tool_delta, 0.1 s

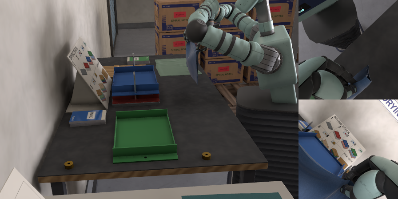R 202 396 1722, -34 94 -5, -93 -35 -13, 0, tips 12 39 102, 19 46 105, 4 48 104. L 226 398 1550, -70 71 -10, -70 -71 -9, 0, tips 14 -39 102, 19 -49 105, 4 -46 104. Base. Camera 1444, -1 39 92, 100 3 0

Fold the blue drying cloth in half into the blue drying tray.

R499498499500500500500t505524486i497479489m500493497 L499499498500500500500t503477486i497522489m500507496 B514509500
